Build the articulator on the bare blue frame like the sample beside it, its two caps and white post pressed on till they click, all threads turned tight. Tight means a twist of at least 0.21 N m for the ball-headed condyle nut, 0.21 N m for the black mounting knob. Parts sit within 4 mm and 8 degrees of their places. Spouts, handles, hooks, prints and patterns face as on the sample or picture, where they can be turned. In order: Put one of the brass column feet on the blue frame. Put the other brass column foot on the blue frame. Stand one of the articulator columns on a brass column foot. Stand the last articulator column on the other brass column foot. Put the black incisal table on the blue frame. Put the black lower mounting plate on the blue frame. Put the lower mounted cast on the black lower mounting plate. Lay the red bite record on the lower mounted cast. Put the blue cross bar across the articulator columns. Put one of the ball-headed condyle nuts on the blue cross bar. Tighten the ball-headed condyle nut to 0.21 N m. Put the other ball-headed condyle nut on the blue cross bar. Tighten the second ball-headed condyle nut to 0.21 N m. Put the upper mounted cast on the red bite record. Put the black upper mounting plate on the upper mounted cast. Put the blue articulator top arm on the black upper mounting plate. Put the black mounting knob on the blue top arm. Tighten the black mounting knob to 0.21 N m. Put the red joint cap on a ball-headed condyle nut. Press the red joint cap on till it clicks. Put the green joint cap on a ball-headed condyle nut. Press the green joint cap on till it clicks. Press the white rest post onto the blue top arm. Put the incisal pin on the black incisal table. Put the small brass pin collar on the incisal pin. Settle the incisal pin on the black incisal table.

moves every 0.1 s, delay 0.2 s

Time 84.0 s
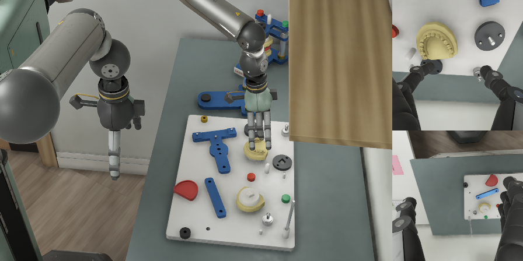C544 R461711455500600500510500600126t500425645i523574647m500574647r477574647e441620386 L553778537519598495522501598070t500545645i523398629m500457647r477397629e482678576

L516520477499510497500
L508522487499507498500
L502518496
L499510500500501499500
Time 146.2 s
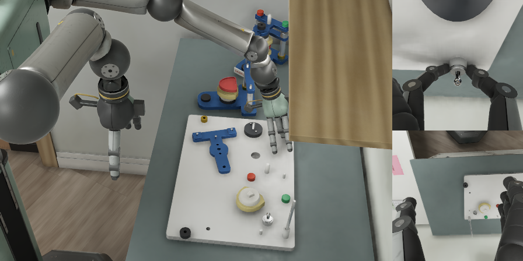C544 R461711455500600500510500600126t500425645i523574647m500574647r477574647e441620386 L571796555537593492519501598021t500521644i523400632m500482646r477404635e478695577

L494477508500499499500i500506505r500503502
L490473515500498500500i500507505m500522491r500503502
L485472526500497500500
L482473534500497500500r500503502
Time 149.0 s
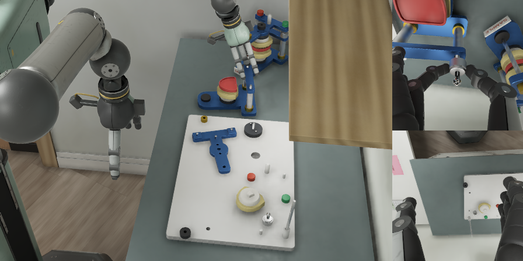C544 R461711456500600500510500600126t500425645i523574647m500574647r477574647e441620386 L544769612537593500499501600020t500520644i523418644m500482646r477413641e447678626

L498503499
L498503500
hold
hold
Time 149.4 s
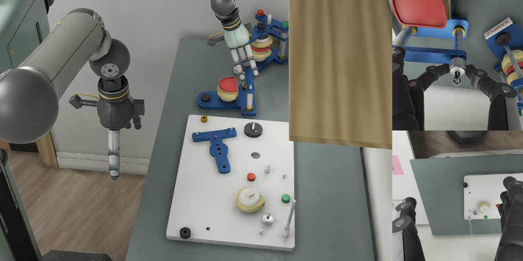C544 R461711456500600500510500600126t500425645i523574647m500574647r477574647e441620386 L544771612538593500499501600020t500520644i523418644m500482646r477413641e447678625

hold
Lt500490496i500501500m500517493
L498498500500499500500t500496499m500506498
Lt500501500i500499500m500500501
Li500499500m500499500
Lt500501500
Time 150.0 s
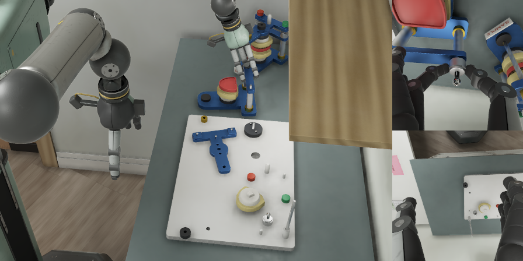C544 R461711456500600500510500600126t500425645i523574647m500574647r477574647e441620386 L544771612537593500498501600022t500520644i523419644m500480646r477413641e447678625

Lt500501500m500500499
Lt500503500m500499499
Lt500507500i500493496m500494499r500495497
Lt500507500i500489493m500493500r500492494
L499494498500499500500t500506501i500489493m500495501r500492494
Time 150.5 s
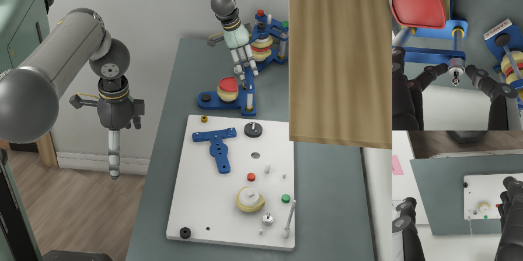C544 R461711456500600500510500600126t500425645i523574647m500574647r477574647e441620386 L543771613537593500498501600027t500522644i523418644m500477646r477413641e447678625

L499487498500497500500i500489492r500492494e503493499
L499482498500488502500i500490492r500492493
L500481498499476504500i500491493r500494494
L500481497499466506500t500501500
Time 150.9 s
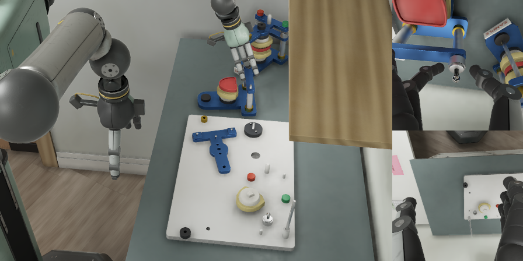C544 R461711456500600500510500600126t500425645i523574647m500574647r477574647e441620386 L543768613537593502494501600039t500528645i523405635m500472647r477403634e448676625

L500481497498460506500r500496496
L501481498497456506500r500496496
L501483499496455506500e535491468
L500487498495455505500e535488466
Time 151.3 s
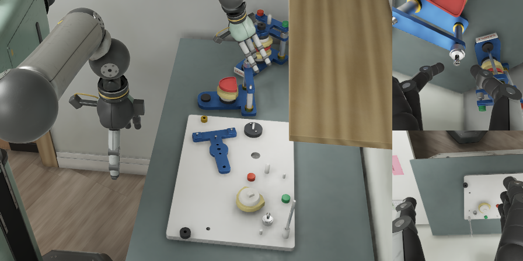C544 R461711456500600500510500600126t500425645i523574647m500574647r477574647e441620386 L544760612525596515444502583040t500529645i523398629m500472647r477402633e458675617

L500493499495454504500e533486463
L500502499494455503500r500496496e530492462
L500508500493456501500e526500464
Re501501500 L499513500493455500500e521505466
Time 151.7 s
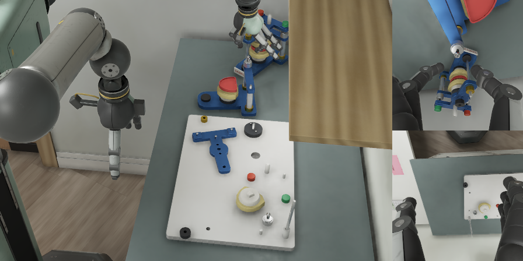C544 R461711456500600500510500600126t500425645i523574647m500574647r477574647e441620386 L544757612505598517404500529040t500530645i523398629m500472647r477402633e470670603

L499515500494455499500e516507470
L499515501495460498500e510511480
L499513500495465497500r500496496e504512488
L497514499497474497500e501515494
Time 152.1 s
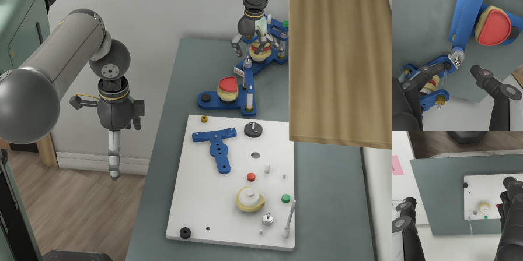C544 R461711456500600500510500600126t500425645i523574647m500574647r477574647e440620386 L545764612497600506407500463040t500530645i523398629m500472647r477403634e477672593

L496513499498482498500
L496508499499491499500
L498502498500497499500
Lr500496497
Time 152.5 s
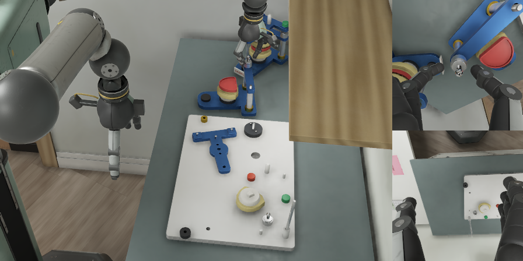C544 R461711456500600500510500600126t500425645i523574647m500574647r477574647e441620386 L544770613498600501426499433040t500530645i523398629m500472647r477403634e477677591

hold
hold
Lr500496496
L496499499
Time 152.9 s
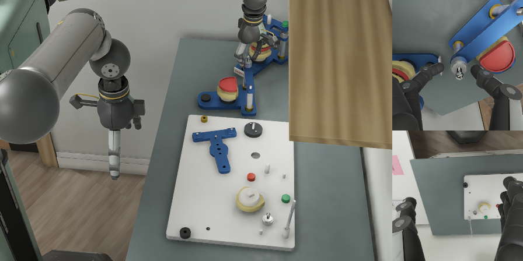C544 R461711456500600500510500600126t500425645i523574647m500574647r477574647e441620386 L545770612499600501426500432040t500530645i523398629m500472647r477401632e476677592

L496498498r500496497
L496498498r500498498
Lr500497497
hold
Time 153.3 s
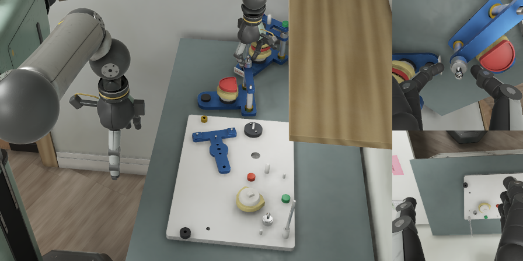C544 R461711456500600500510500600126t500425645i523574647m500574647r477574647e441620386 L545770612499600501426500432040t500530645i523398629m500472647r477399631e476676593

hold
L497502499499500499500t500497500m500503500
L497505498t500495500m500505500
L496504498t500495500m500505500
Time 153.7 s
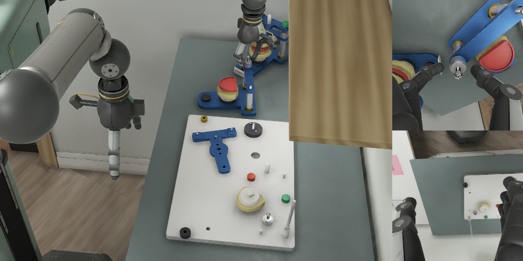C544 R461711456500600500510500600126t500425645i523574647m500574647r477574647e441620386 L544771612500600500426500432040t500529645i523398629m500472647r477398629e475676594

Lt500495500m500505500
Lt500495500m500505500
Lt500495500m500505500
Lt500495500m500505500
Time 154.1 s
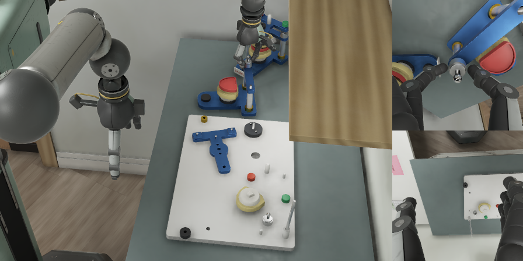C544 R461711456500600500510500600126t500425645i523574647m500574647r477574647e441620386 L544772612500600500426500432028t500523645i523398629m500478647r477398629e475677595

Lt500495500m500502500
Lt500497499m500506498
L497498499500503500500t500491496i500503502m500515494r500505504
L498499499500518500500t500486494i500506505m500524490r500506505
L498499499500535500500t500485493i500506505m500524489r500506505
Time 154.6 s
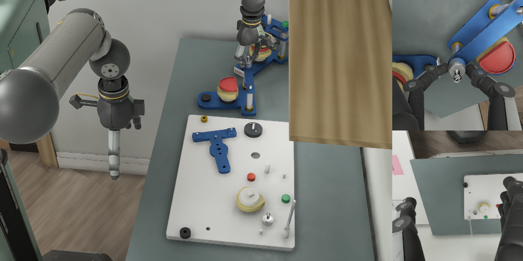C544 R461711456500600500510500600126t500425645i523574647m500574647r477574647e441620386 L544772612500600500425500434022t500520645i523399630m500481647r477398630e475677595

L497498499500547500500t500484494i500506505m500524490r500506505
L497498499499553500500i500506505r500506505
L497498499499555500500i500507505r500507505
L497498499500556500500i500507505r500507504
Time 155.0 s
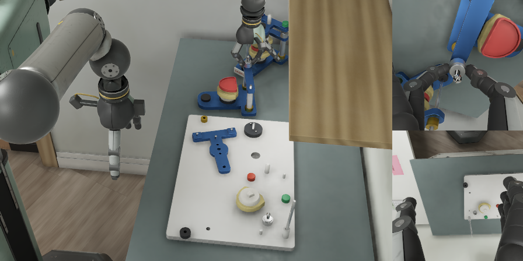C544 R461711456500600500510500600126t500425645i523574647m500574647r477574647e441620386 L544772612500600500400500493020t500519644i523406636m500482646r477406636e475675595

L497498499500555500500i500504503r500507504e503499496
L497498499500555500500i500503502r500507504e503504494
L497498498500556500500i500501500r500507504
L497498499500556500500e503503496
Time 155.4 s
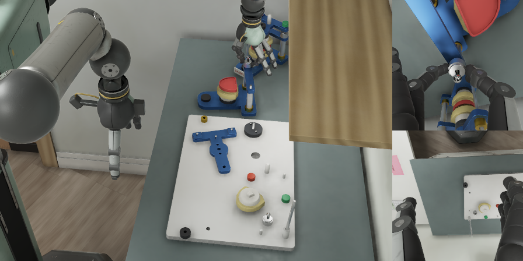C544 R461711456500600500510500600126t500425645i523574647m500574647r477574647e441620386 L544772612500600500428500569020t500519645i523411640m500482646r477414641e475673596

L497498499500555500500i500501500r500504502
L497498499500555500500i500505502r500503501e503503495
L497498499500556500500i500506503
L497499499500557500500i500506503r500502501e503503496
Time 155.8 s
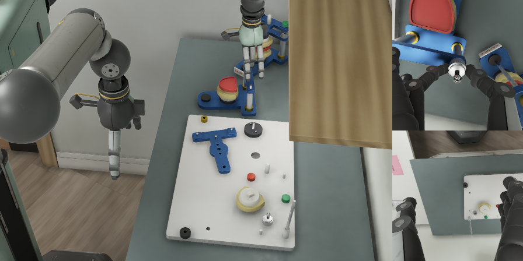C544 R461711456500600500510500600126t500425645i523574647m500574647r477574647e441620386 L544772612500600500503500600020t500519645i523414641m500482646r477420644e475673596

L497498499501556500500i500506503e503506496
L497498499501556500500
L497499499500556500500e502502497
L497498499500556500500
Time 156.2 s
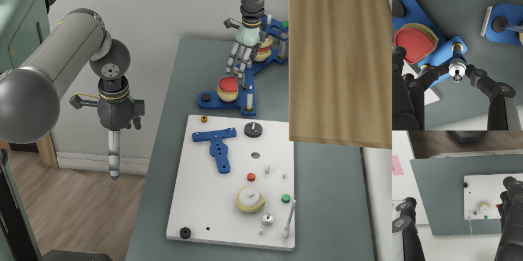C544 R461711456500600500510500600126t500425645i523574647m500574647r477574647e441620386 L544772612500600500577500564020t500519645i523421645m500482646r477422645e474672597

L497498499500556500500e502504497
L497499499500556501500
L497499499500556500500e503504496
L497498499500556500500
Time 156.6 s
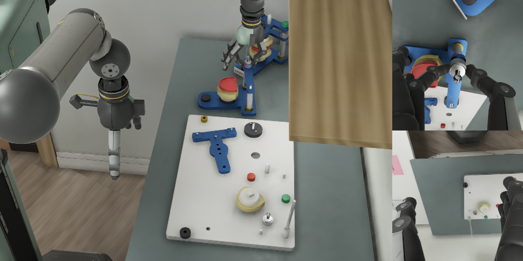C544 R461711456500600500510500600126t500425645i523574647m500574647r477574647e441620386 L544772612500600500599500486020t500520645i523422645m500482646r477422645e475672596

L497499500500551500500e502502497
L497499500500544500500
L497498499500526500500
hold
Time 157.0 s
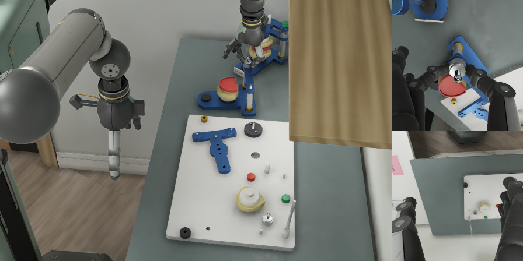C544 R461711456500600500510500600126t500425645i523574647m500574647r477574647e441620386 L544772612501600500563500422020t500520645i523422645m500482646r477422645e474672597

hold
L497498500500500500500
hold
hold
Lt500488495m500518493
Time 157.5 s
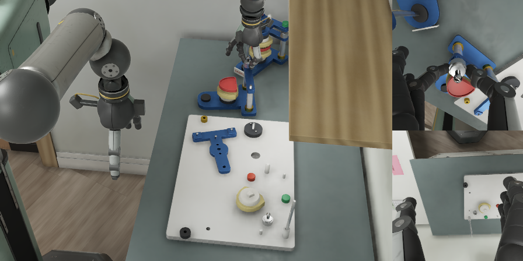C544 R461711456500600500510500600126t500425645i523574647m500574647r477574647e441620386 L544772612500600500555500417020t500520645i523422645m500482646r477422645e474671597

L497498499500497500500t500496499m500506498
L497498499500483500500t500501500m500499500
L498497499500467500500
L498497499500455500500m500499500
L498498498500448499500t500500499
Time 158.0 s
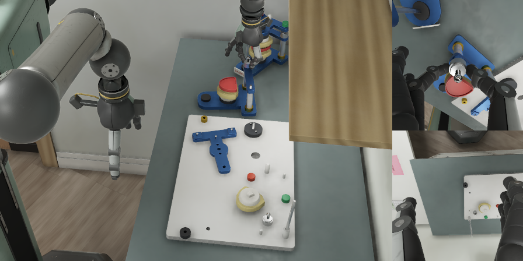C544 R461711456500600500510500600126t500425645i523574647m500574647r477574647e441620386 L544772612500600500569500428023t500522645i523422645m500481647r477422645e474673597

L497499498501444499500t500502500m500498500
L497499499501443500500t500506500i500492496m500494500r500492496
L498499498500443500500t500507500i500486492r500486492
L498498497500442500500t500505500i500483490r500483489
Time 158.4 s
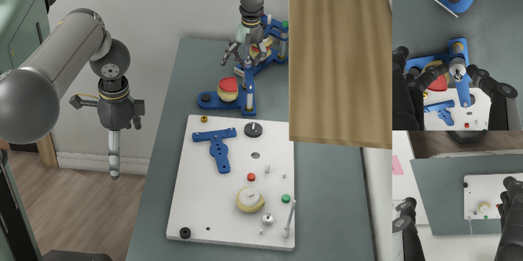C544 R461711456500600500510500600126t500425645i523574647m500574647r477574647e441620386 L544772612501600500600499498027t500523645i523422645m500479647r477422645e474676597

L497498498500443500500t500502500i500487491r500487491
L497498498500443500500i500489492r500489492e503505490
L497498498501444500500i500492494e503500493
L498498499501442500500r500495496e503497495
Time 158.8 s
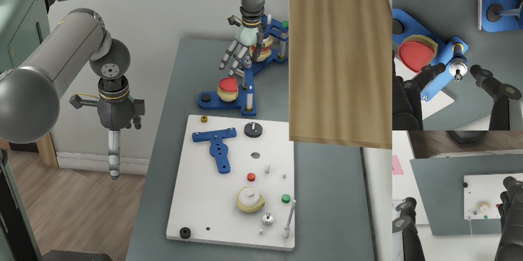C544 R461711456500600500510500600126t500425645i523574647m500574647r477574647e441620386 L544772612500600500565500576038t500529645i523405635m500474647r477405635e475679594

L497498499500442499500i500497498
L497498499501442499500r500498498e502501496
L497499499500442500500e504499491
L498499498500443500500e505500489
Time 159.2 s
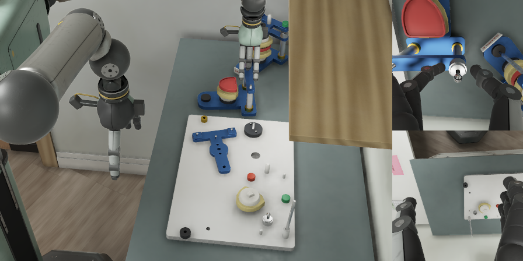C544 R461711456500600500510500600126t500425645i523574647m500574647r477574647e440620386 L544772612500600501485499599038t500529645i523398630m500473647r477398630e475678594

L497498499501443500500i500498498e503501493
L497498498501442500500e502501494
L497498498500442499500
L497498499500442499500e502504495
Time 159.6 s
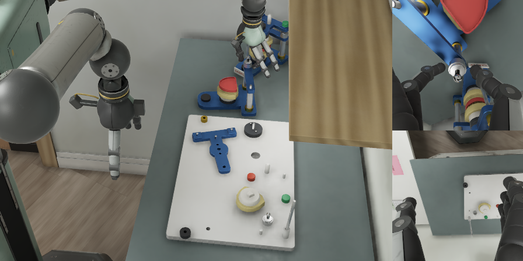C544 R461711456500600500510500600126t500425645i523574647m500574647r477574647e441620386 L544772612499600501415499553038t500529645i523399631m500473647r477398629e476678592

L496499499500442500500e502502495
L497499498501444500500e502501495
L498498498501448500500e501499497
L497498498500456499500
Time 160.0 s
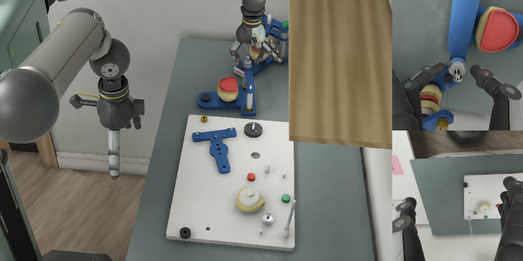C544 R461711456500600500510500600126t500425645i523574647m500574647r477574647e441620386 L544772612499600500405499469038t500529645i523399631m500473647r477398629e476678592

L497498499500473499500
hold
hold
hold
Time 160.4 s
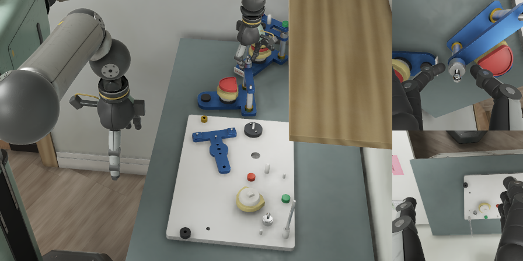C544 R461711456500600500510500600126t500425645i523574647m500574647r477574647e440620386 L544772612500600499434499425038t500529645i523399631m500473647r477398629e476678593

L497499498t500498500i500498498m500502500
L497500498t500494500m500505500
L497500499m500506500
Lt500494500m500506500
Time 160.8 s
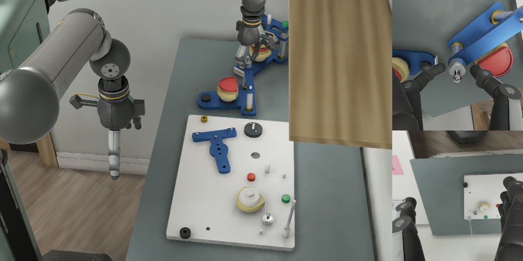C544 R461711456500600500510500600126t500425645i523574647m500574647r477574647e441620386 L544772612500600499434499425034t500527645i523399631m500475647r477398629e476678593

Lt500494500m500506500
Lt500494500m500506500
Lt500499499m500502499
L497498498500503500500t500494498i500499499m500511496r500502502
L497499499500519500500t500488495i500502502m500520492r500505504
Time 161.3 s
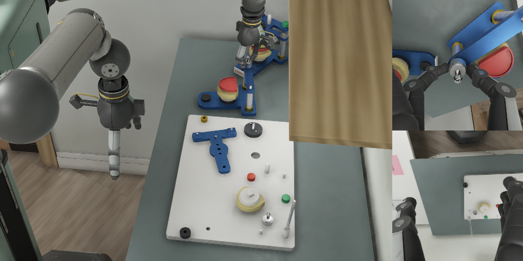C544 R461711456500600500510500600126t500425645i523574647m500574647r477574647e441620386 L544772612500600499434499425023t500521646i523400631m500480647r477398629e476678593

L497499498500536499500t500484494i500505504m500525489r500506505
L497498498500548499500i500507505r500506505
L497498499500554500500t500484494i500507505r500506505
L497498499500557501500i500507505r500507505e503490495
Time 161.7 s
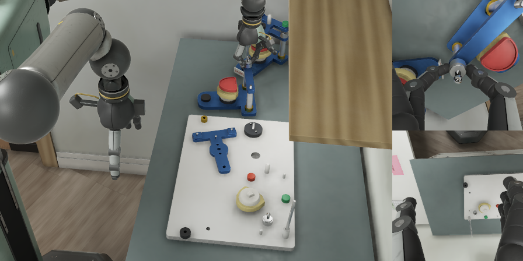C544 R461711456500600500510500600126t500425645i523574647m500574647r477574647e441620386 L544772612500600500411500454020t500520645i523403634m500482646r477402633e475676596

L497498498500556500500i500507504m500524489r500507504
L497498499500556500500i500507504r500507504e503497498
L497498499500557500500i500505503r500507504
L497498499500557500500i500506503r500507504e503505495
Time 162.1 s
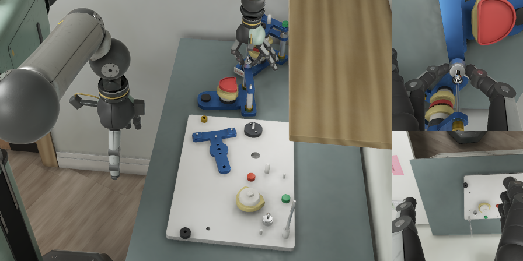C544 R461711456500600500510500600126t500425645i523574647m500574647r477574647e441620386 L544772612500600500407500537020t500520645i523413640m500482646r477411639e475672596

L497498499500557501500r500507504
L497499499500557501500r500507503e503505492
L497498499500558500500i500504502
L497498499500557500500e501501498
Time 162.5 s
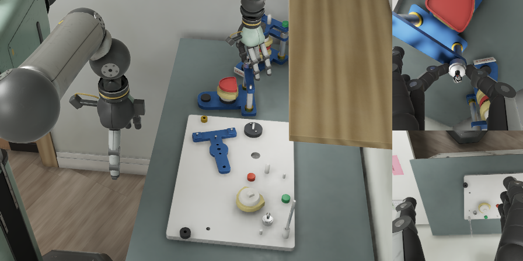C544 R461711456500600500510500600126t500425645i523574647m500574647r477574647e441620386 L544772612499600500467500594020t500520645i523419644m500482646r477418643e475672595

L497499499500557500500e503506496
L497498499500558500500
L497498499500558500500e502503496
L497499499500557501500
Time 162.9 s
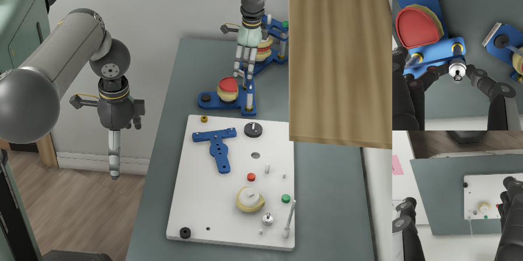C544 R461711456500600500510500600126t500425645i523574647m500574647r477574647e441620386 L544773612500600500550500587020t500520645i523422645m500482646r477422645e474672597

L497499499500557501500e504503495
L497498499500556500500e501503498
L497498499500557500500
L497499499500558500500e502502497
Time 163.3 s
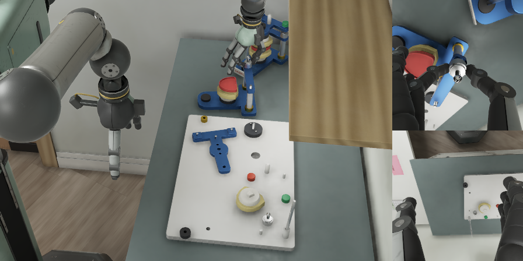C544 R461711455500600500510500600126t500425645i523574647m500574647r477574647e440620386 L544773612500600500598500519020t500520645i523422645m500482646r477422645e474672597

L497498499500557500500e502505497
L497499499499552500500e502506496
L497499499500545500500
L497498499500527500500
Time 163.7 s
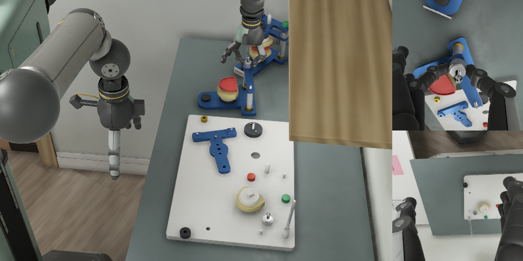C544 R461711456500600500510500600126t500425645i523574647m500574647r477574647e441620386 L544773612500600500579500439020t500520645i523422645m500482646r477422645e474672597

L498498499500510500500
hold
hold
hold
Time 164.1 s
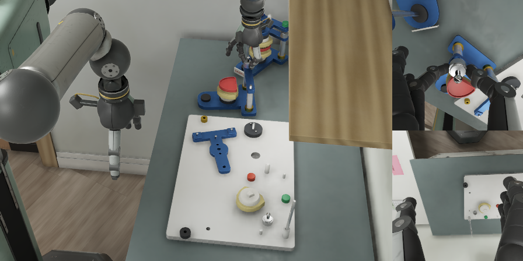C544 R461711456500600500510500600126t500425645i523574647m500574647r477574647e441620386 L544773612500600500555500417020t500520645i523422645m500482646r477422645e474671597

hold
hold
L498498499
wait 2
Lt500492498m500513496
L498498499500497500500t500499500m500501500
L498497499500483500500t500501500m500499500
L498497498500468500500
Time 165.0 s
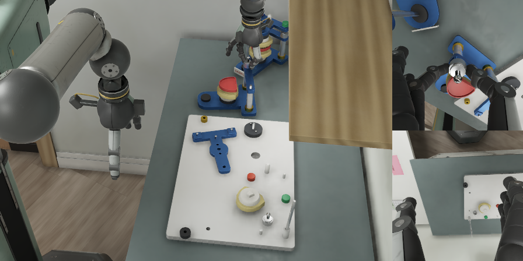C544 R461711456500600500510500600126t500425645i523574647m500574647r477574647e441620386 L544773612500600500557500418022t500521645i523422645m500481647r477422645e474672597

L498498498500456499500t500501499m500500499
L498498499500447499500i500498499m500500499r500498499
L498498499500444500500t500505499i500495498m500497499r500495498
L498498498500443500500t500507500i500486492m500494500r500486493
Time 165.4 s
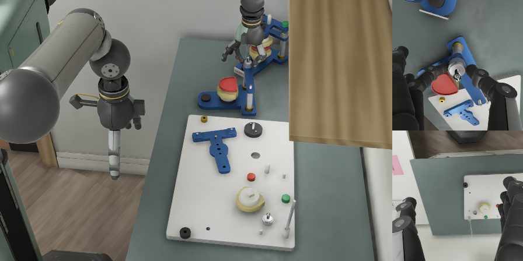C544 R461711456500600500510500600126t500425645i523574647m500574647r477574647e441620386 L544772612501600500594499467025t500522645i523422645m500479647r477422644e474674597

L497499497500443500500t500505500i500483490r500484491
L497499498501442500500i500484489r500487491
L497499498501443500500i500490492r500488491
L497499498500443500500e505505489
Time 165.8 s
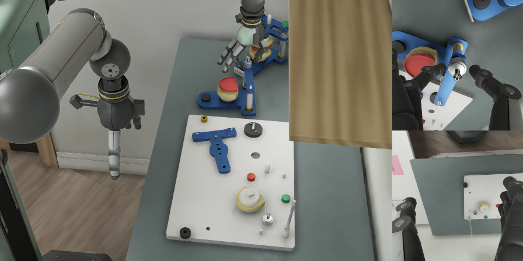C544 R461711456500600500510500600126t500425645i523574647m500574647r477574647e441620386 L544772612501600500586499551036t500528645i523404635m500474646r477407636e475678594

L497498499500442500500i500495495e503499493
L497497499501443500500r500497498e502497495
L497498499501442499500e502499497
L497499498500442499500e502501496
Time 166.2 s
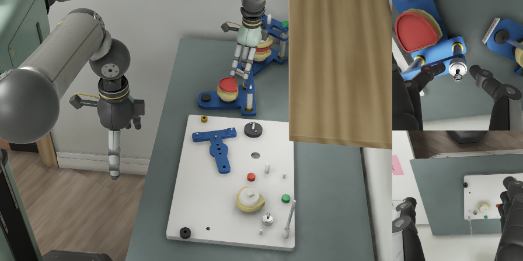C544 R461711456500600500510500600126t500425645i523574647m500574647r477574647e441620386 L544772612500600501518499598037t500528645i523403634m500474646r477398630e476678593

L497499499500442500500e503500492
L497498499500443500500i500495495e504502492
L498497498501442500500e503501492
L497498498500442500500
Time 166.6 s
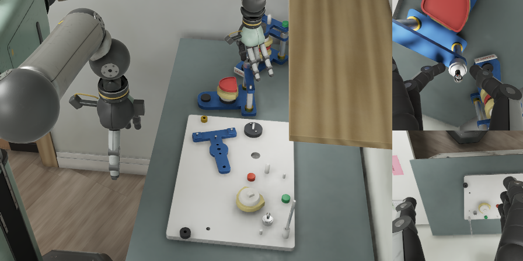C544 R461711456500600500510500600126t500425645i523574647m500574647r477574647e441620386 L544772612499600500437499577037t500528645i523403634m500474646r477397629e476678592

L497498498500442499500e502504495
L496499499501442499500e500501500
L496499499501443500500e501500497
L497499499500444500500e502501495
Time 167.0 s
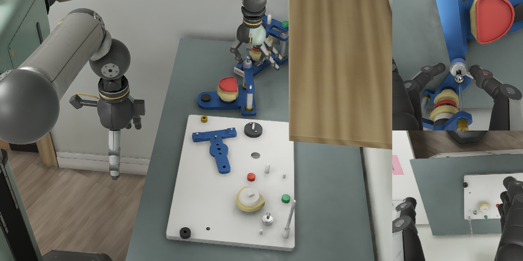C544 R461711456500600500510500600126t500425645i523574647m500574647r477574647e441620386 L544772612499600500400499500037t500528645i523402633m500474646r477397629e476678592

L498498498500447499500e501501499
L497498498500455499500e500500501
L496498499500474500500e501500497
L497499499500491500500e502501495
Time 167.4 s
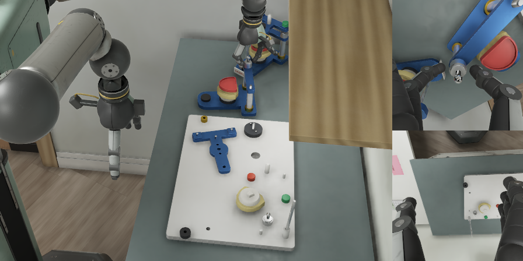C544 R461711456500600500510500600126t500425645i523574647m500574647r477574647e441620386 L544772612500600499428499430037t500528645i523402633m500474646r477397629e476678592

hold
L497498498
hold
hold
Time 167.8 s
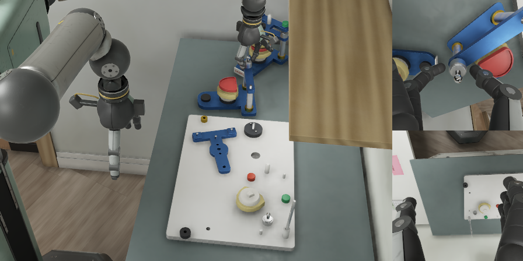C544 R461711456500600500510500600126t500425645i523574647m500574647r477574647e441620386 L544772612499600499434499425037t500528645i523402633m500474646r477397629e476678592

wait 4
L496499498
hold
hold
hold
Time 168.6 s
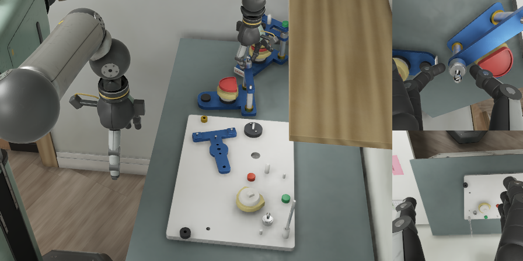C544 R461711456500600500510500600126t500425645i523574647m500574647r477574647e441620386 L544772612499600499434499425037t500528645i523402633m500474646r477397629e476677593

Lt500497500m500503500
L498499499t500496500m500505500
Lt500496500
L497499498t500496500m500505500
Lt500496500m500505500
